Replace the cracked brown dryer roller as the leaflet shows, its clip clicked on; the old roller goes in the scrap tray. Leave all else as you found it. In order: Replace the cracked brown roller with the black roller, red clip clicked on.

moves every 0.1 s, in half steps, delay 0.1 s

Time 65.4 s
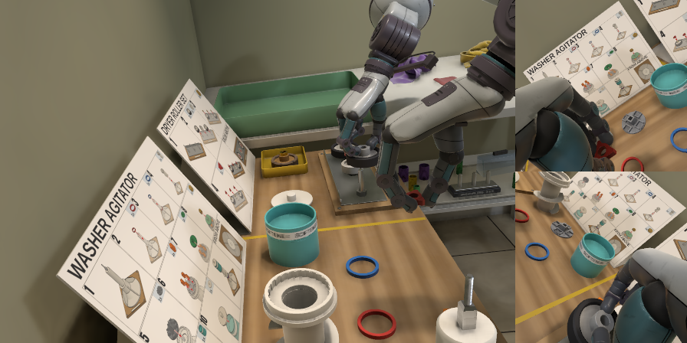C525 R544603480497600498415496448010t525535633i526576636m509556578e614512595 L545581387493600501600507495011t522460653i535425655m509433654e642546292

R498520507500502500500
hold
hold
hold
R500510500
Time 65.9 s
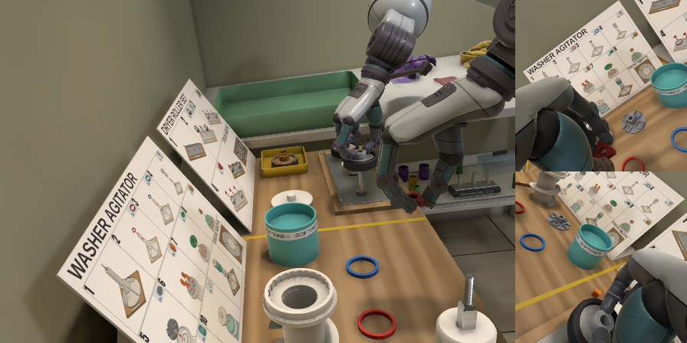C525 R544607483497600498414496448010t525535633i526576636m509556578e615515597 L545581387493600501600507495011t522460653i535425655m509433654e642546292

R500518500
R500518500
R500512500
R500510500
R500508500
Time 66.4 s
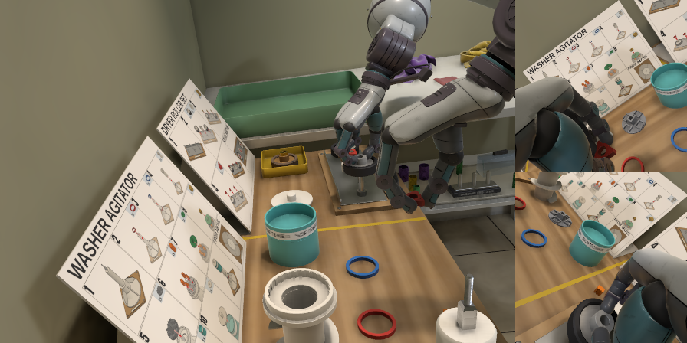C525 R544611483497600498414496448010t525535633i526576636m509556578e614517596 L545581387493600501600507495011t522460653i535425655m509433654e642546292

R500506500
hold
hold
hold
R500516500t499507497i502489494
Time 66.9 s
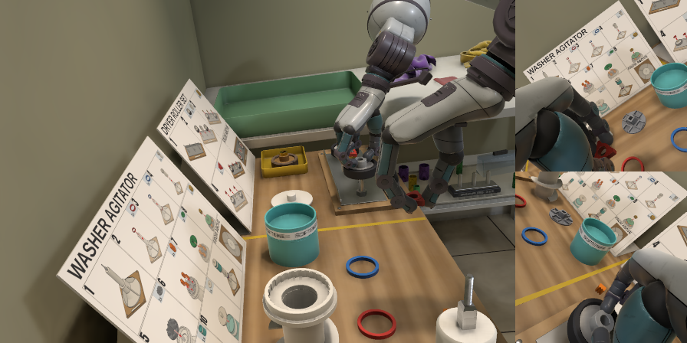C525 R544612483497600498414496448010t525535633i526576636m509556578e613517596 L545581387493600501600507495011t522460653i535425655m509433654e642546292

R500534500
R500544500
R500542500
R500534500
R500524500
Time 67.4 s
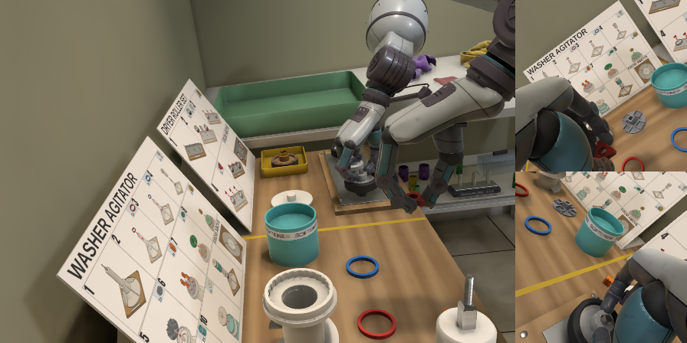C525 R544621483497600498414497448010t524535633i526576636m509556578e610520595 L545581387493600500600507495011t522460653i535425655m509433654e642546292

hold
R500502500
hold
hold
R500502500t500504499i501494497
R500504500t501500500i500499500
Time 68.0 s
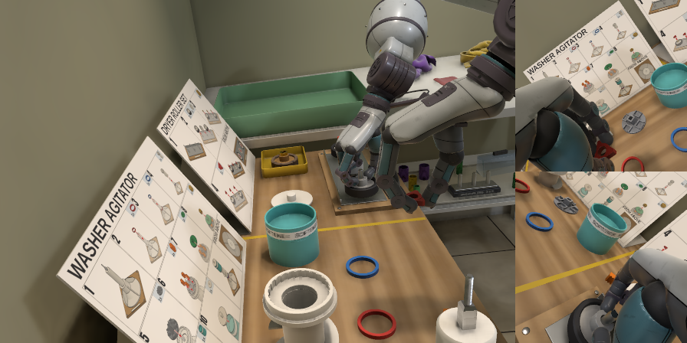C525 R544623483497600498414496448010t524535633i526576636m509556578e609522595 L545581387493600501600507495011t522460653i535425655m509433654e642546292

Rt500499500i500501500
Rt500499500
Rt500499500i500501500
R498498501t500498500i500501500
R500474500t500494501i499505499m500500501
R500448500t500493501i499508499m500499507
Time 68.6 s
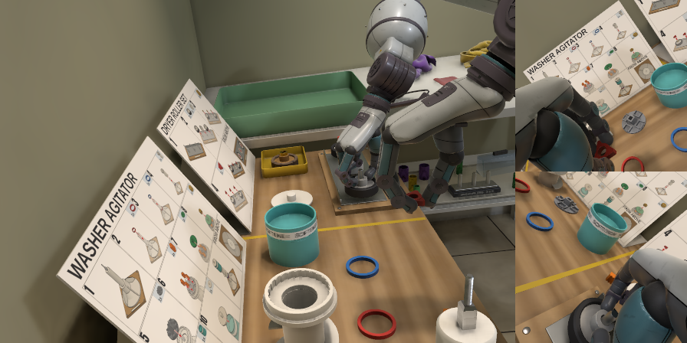C525 R544623483497600498414496448013t525534633i526579636m509556578e609522595 L545581387493600501600507495011t522460653i535425655m509433654e642546292

R498434504t499496500m500498509
R494434515t500501499i500503500m500499511e534484514
R480456536t500503499e537504522
R466480560t500504500i500499500m500501505e542524531
R455494582502502499500t500502500e544544537
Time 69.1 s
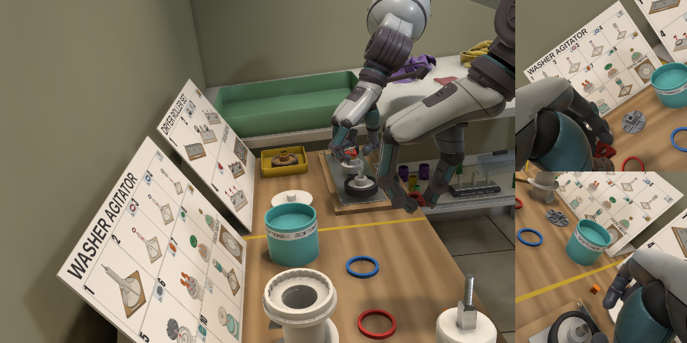C525 R542609487497600498415496448020t524529633i525586635m509554590e617518599 L546581387493600501600507495011t522460653i535425655m509433654e642546292

R451500590500506500500m500500502e544554537
R451502592500512500500e542556533
R451500592501514502500
R449500594501516502500
R448500592501518502500
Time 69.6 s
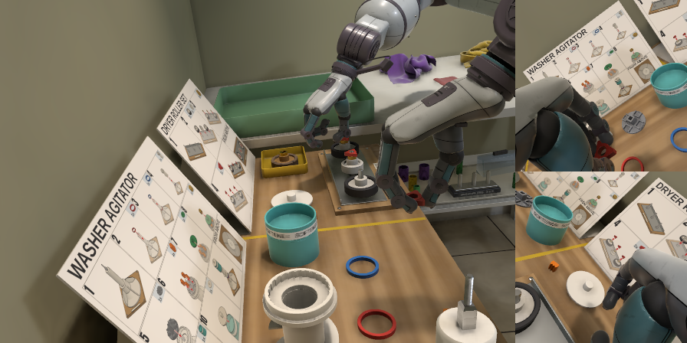C525 R527608513496600498410496456018t524531633i525585635m509554593e630537610 L545581387493600501600507495011t522460653i535425655m509433654e642546292

R448502592501518502500
R451502592501518502500
R451510590501516502500
R453518586501512502500
R462518568501510502500
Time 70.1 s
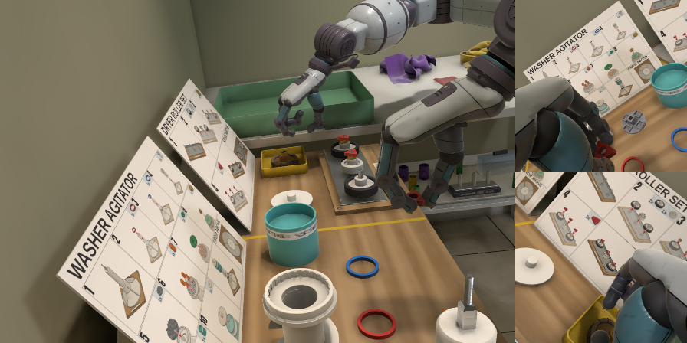C525 R513610538495600498405495470018t524531633i525585635m509554593e634547612 L545581387493600501600507495011t522460653i535425655m509433654e642546292

R474516548
R486508524
R495502507503502500500
hold
hold
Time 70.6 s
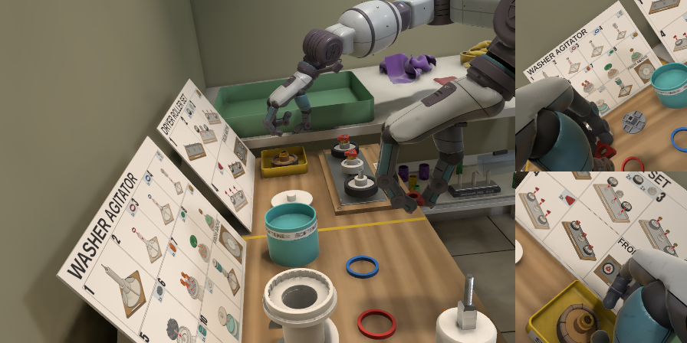C525 R508613547495600499404495474018t524531633i525585635m509554593e634546612 L545581387493600501600507495011t522460653i535425655m509433654e642546292

R484518492
R468534485
R468544482
R480552488
R492546496
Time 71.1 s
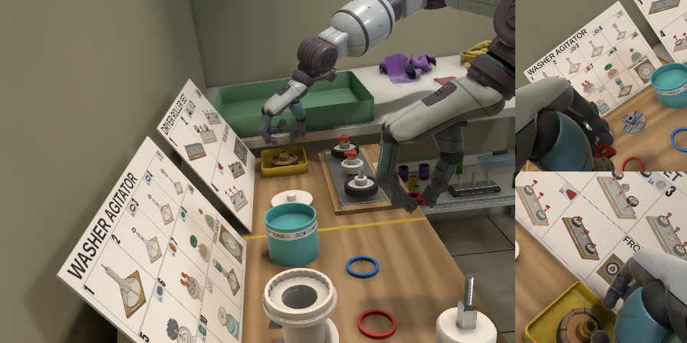C525 R502620544496600499404496474018t524531633i525585635m509554593e623531605 L545581387493600501600507495011t522460653i535425655m509433654e642546292

R497532500
R500516500
hold
hold
hold
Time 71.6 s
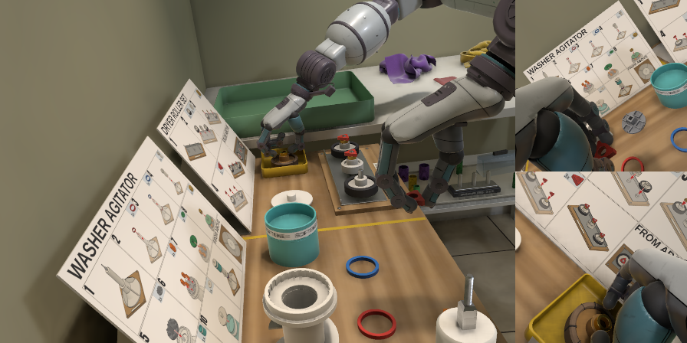C525 R502626543495600499404495474018t524531633i525585635m509554593e622531605 L545581387493600501600507495011t522460653i535425655m509433654e642546292

Rt500501500i500498500
Rt500504500i501495500
hold
Rt500504500i501495500
Ri501495500
Rt500502500i500495500
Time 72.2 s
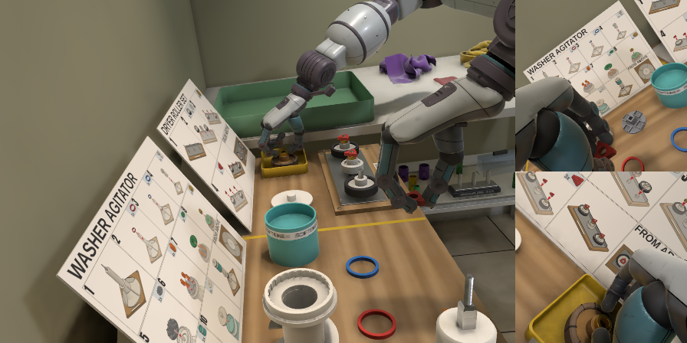C525 R502626543495600499404495474011t524535633i526579635m509554593e622531605 L545581387493600501600507495011t522460653i535425655m509433654e642546292

Rt500502500i500495500
Rt500503500i500495500
Rt500499500i500499500
Rt500501499i500498499m500500499
Rt500503498i501497498m500499496
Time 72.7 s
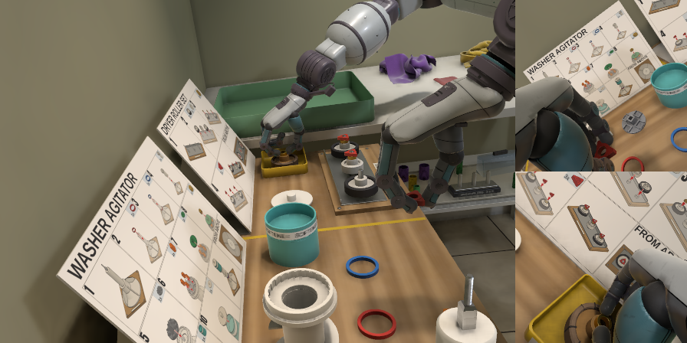C525 R502626543495600499404495474007t524537634i527575636m509554593e622531605 L545581387493600501600507495011t522460653i535425655m509433654e642546292

Rt501505498i501496498
Rt500506498i501494498m500500496
Rm500500496
Rm500500496
Rt501506498m500500496
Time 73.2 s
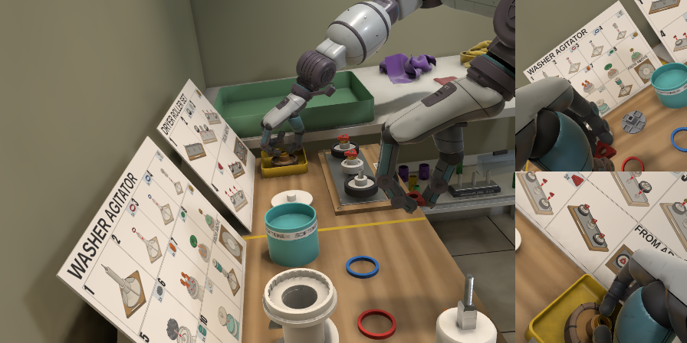C525 R502626543495600499404495474005t524538633i527573635m509554588e622531605 L545581387493600501600507495011t522460653i535425655m509433654e642546292

Rm500500496
R500498500m500500496
R500488500
R500472500m500501497
R503450495
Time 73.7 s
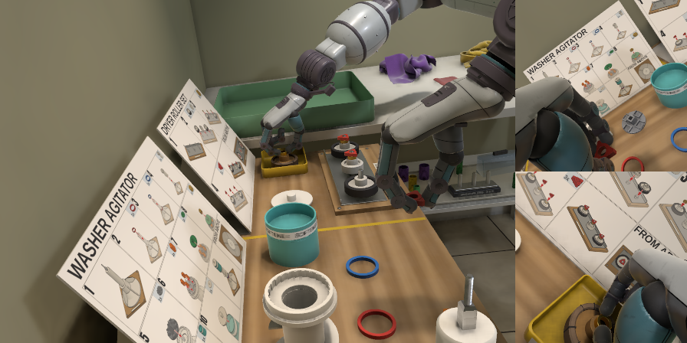C525 R502624544495600499404495474005t524538633i527573635m509554581e623531605 L545581387493600501600507495011t522460653i535425655m509433654e642546292

R510434487 Lt500490497i497510497
R522434467500496500500m500501499
R535446447500494500500
R545468431500492500500
R553488422499488498500
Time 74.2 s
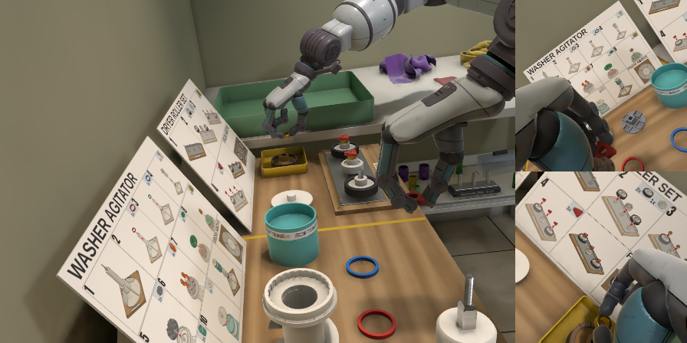C525 R507609535494600499404494471006t524538633i527573635m509555579e628531607 L545581387493600501600507495011t522460653i534424655m509433654e642546292

R555498418500486497500
R554500419502486499500e491492495
R555500418500486500500e489490493
R555502418497486500500
R555500418499486498500
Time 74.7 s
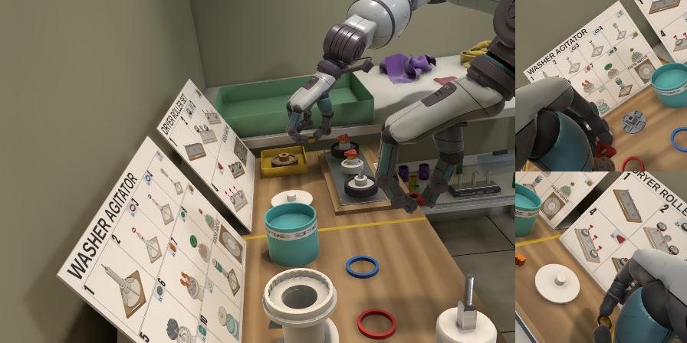C525 R523608513495600499409495459006t524538633i527573635m509555579e626527606 L545581387493600501600507495011t522460653i534424655m509433654e642546292

R554500417499486498500
R554500417499486498500
R554502419499488498500
R550504428
R540508438498496501500 Lt498490497i498510497
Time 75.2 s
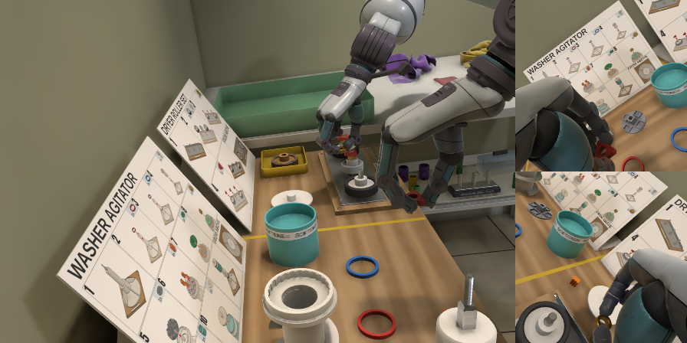C525 R538608491495600498414495449006t524538633i527573635m509555579e618518599 L545581387493600500600507495011t522460653i534424655m509433654e642546292

R526520459
R512530480
R505522493499500498500
hold
hold
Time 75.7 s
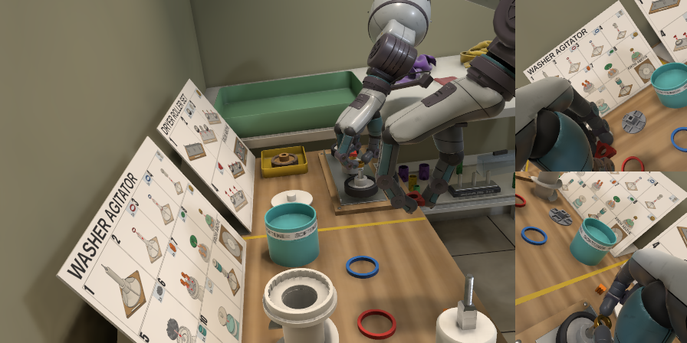C525 R543613483496600498415495448006t524538633i527573635m509555579e613517596 L545581387493600500600507495011t522460653i535425655m509433654e642546292

hold
R503508500
R504514499
R502516499
R500516500
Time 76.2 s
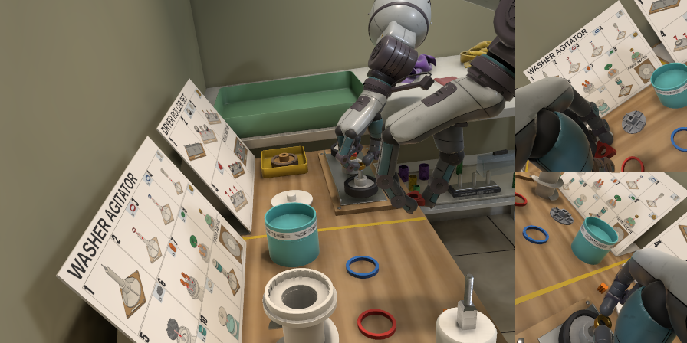C525 R544615483496600497415495448006t524538633i527573635m509555579e612518596 L545581387493600501600507495011t522460653i535425655m509433654e642546292

hold
hold
hold
R500514500
R500526500t502506498
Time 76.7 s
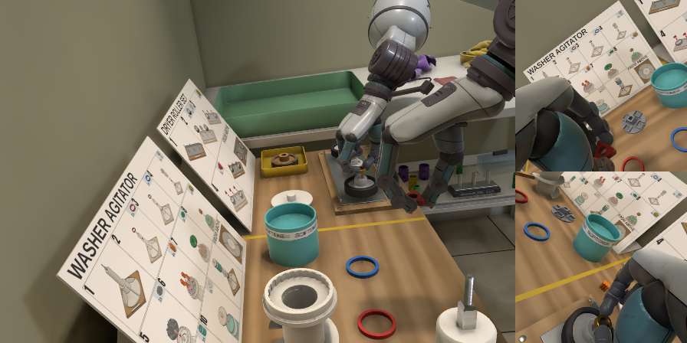C525 R544617483496600497415495448006t524538633i527573635m509555579e612519596 L545581387493600501600507495011t522460653i535425655m509433654e642546292

R500520500
hold
hold
hold
hold
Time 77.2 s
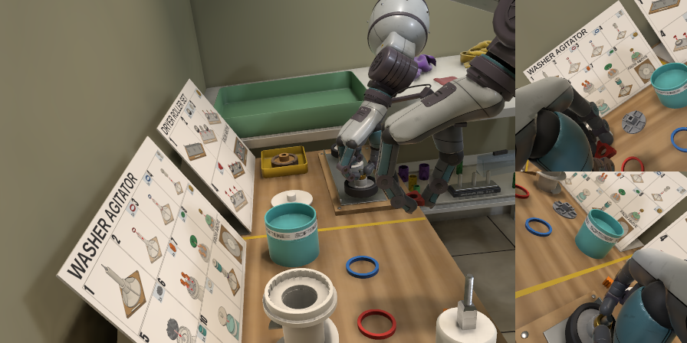C525 R544620483495600497415495448006t525538633i527573635m509555579e611520596 L545581387493600501600507495011t522460653i535425655m509433654e642546292

R500502500t501503499i501497498
Rt500499500i500499500 L501500504
R500502500i500501500 L500504526
Rt500499500 L500510551
Rt500499500i500501500 L499516580e441494539
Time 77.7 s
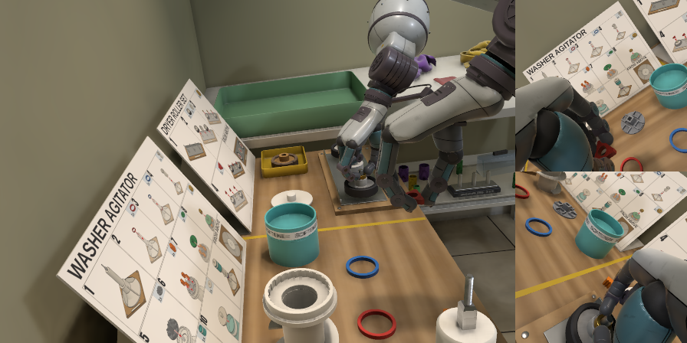C525 R544620483496600498415495448008t525537633i527575636m509555579e611520595 L545582391493600501600507495011t522460653i535425655m509433654e637546295

R500498500t500498500i500501500 L500520597
R500474500t500494501i499506500m500500501 L500520604
R500446503t500494500i499508499m500499506 L502522606t498488496i497512496m500501500e423502563
R501428517t500498500m500500507 L502520606t498487496e423498571
R503428533t500502500i500503500m500500507 L502518603t498485495i497513495m500503499e429498571
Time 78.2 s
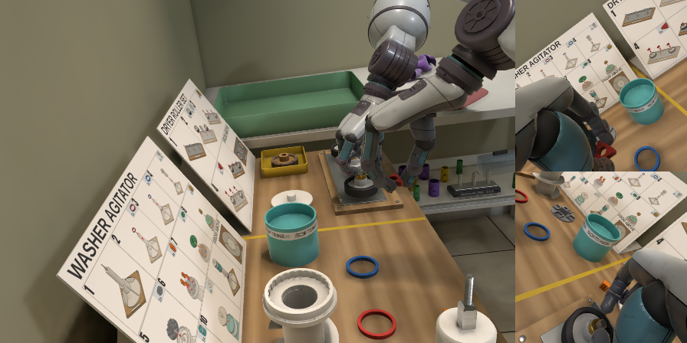C525 R544615483495600497415495448015t524532634i526580636m509555581e613518596 L545587415493600501600507495011t522460652i535425655m509433654e621546307

R505448552m500500507 L502516593i497512496
R505472565m500499506 L501514578t499491497i498509497m500501499
R503484569m500499505e569612555 L500516568t499489497i498510497m500502500
R502488557 L499512557t499491497i498509497
R505492545 L500510546i497510497
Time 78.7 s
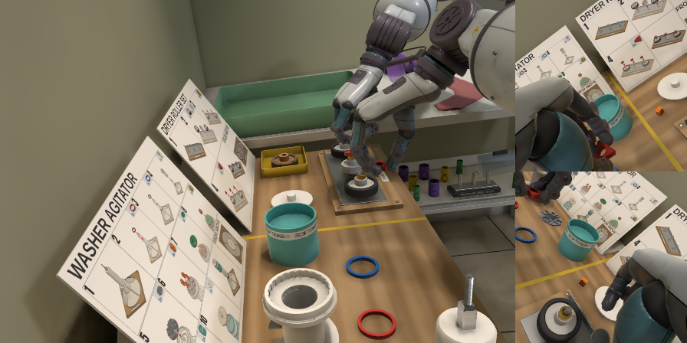C525 R545602499495600497415494448014t524534634i526583635m509554592e634540611 L545591440493600500600507495011t521459652i535425655m508432655e603548327

R504494538e528644513 L500508538e477496536
R504494538e527630505 L500508538
R503494543e528596501 L501506540
R504490563e539592497 L503512559
R506484592e549602492 L501518586
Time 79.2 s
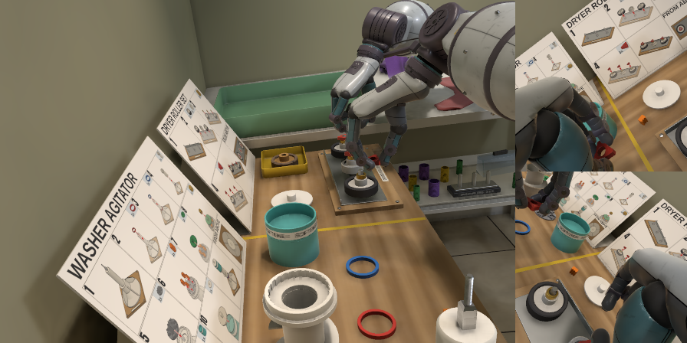C525 R546600508495600496415494448014t524534634i526583635m509554593e640570613 L545593450493600500600507495011t521460652i534425655m508433655e598547335

R509482608 L500520604
R509480608 L500520607e458508599
R508482591 L500532594t500489497m501501499e467512590
R506486569 L500546574t500488497i497511496m501502499e477522571
R502492542 L500554546t500486496i497512495m500503498e487530546
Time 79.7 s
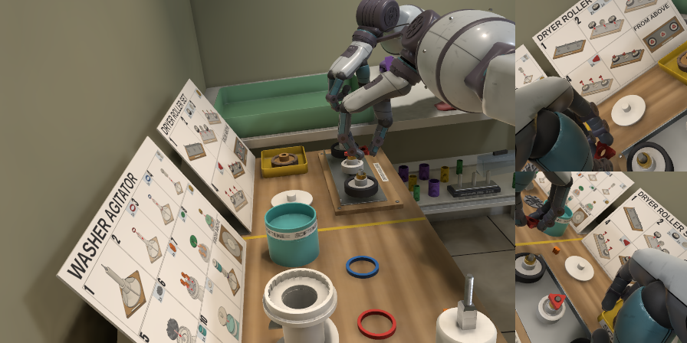C525 R547595534495600496415493448014t524534634i526583635m509554593e653594609 L545599476494600500600506495011t521460652i534425655m508433655e587550359

L500552520t500485496i497512496e495530519
L501538504t500486496e498524501
L500516500t500490497i498509497m501500500
hold
hold
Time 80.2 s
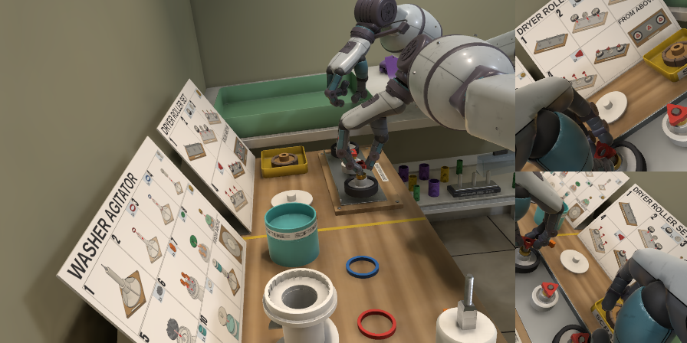C525 R547594539495600497415495448014t524534634i526583635m509554593e654596609 L544610482493600500600507495011t521460652i534425655m508433654e585556365

L502506499
L502512499
L502514499
L500512500
L500510500
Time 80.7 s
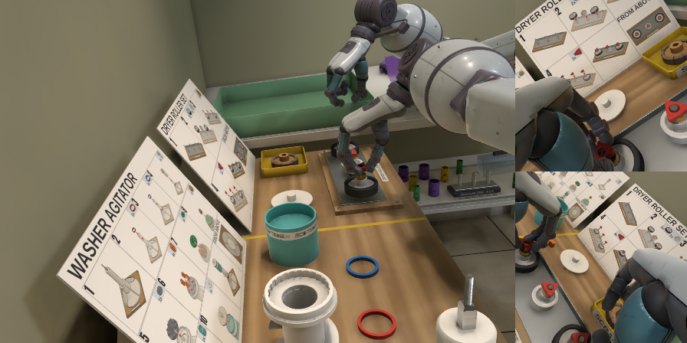C525 R547594539495600497415495448014t524534634i526583635m509554593e654596609 L545612482493600500600507495011t521460652i534425655m509432654e585557365

L500510500t499490497m500502499
hold
hold
Li497511497
hold
